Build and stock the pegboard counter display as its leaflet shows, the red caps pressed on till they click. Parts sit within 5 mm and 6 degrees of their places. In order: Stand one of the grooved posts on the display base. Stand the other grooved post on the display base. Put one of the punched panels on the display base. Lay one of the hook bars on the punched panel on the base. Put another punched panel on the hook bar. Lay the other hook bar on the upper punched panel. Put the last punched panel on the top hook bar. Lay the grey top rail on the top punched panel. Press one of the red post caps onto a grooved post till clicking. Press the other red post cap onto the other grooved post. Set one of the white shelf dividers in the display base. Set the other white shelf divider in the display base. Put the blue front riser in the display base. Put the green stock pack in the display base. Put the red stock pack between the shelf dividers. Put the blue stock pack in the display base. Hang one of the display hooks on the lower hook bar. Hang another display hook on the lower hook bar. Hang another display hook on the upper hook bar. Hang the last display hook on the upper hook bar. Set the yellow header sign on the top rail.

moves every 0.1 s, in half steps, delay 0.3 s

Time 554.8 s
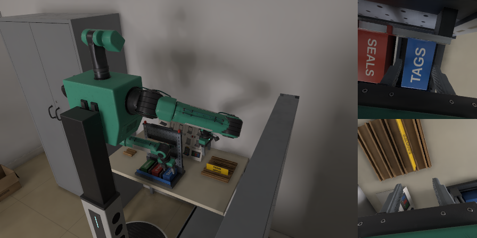C528 R537745576504600503441505419059e556646496 L474770561513597522588499452060e380704580

L408476511505532487500e400488568
L400484519504532485497e388482567
L401490530504530485500e384472563
L405494541505526487497e385462560
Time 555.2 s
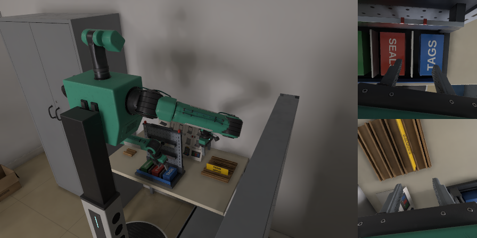C528 R537745576504600503441505419059e556646496 L462761562523595521578495438060e367704588

L410496552505518487500e388456554
L416500560506512486497e393452545
L422500573508506485500e400448537
L431502582509500487497e409446528
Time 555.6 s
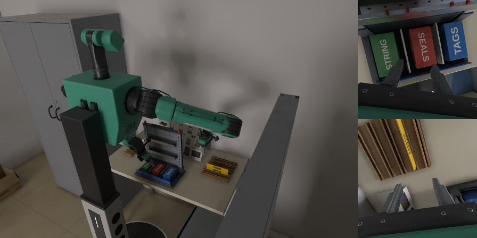C528 R537745577504600503441505419059e556646496 L443759569536591519564490424054e342698602

L442502592511496486500e422450518
L450502599513492485497e432458511
L459500604515486486500e446468504
L471498607519482484497e462478498
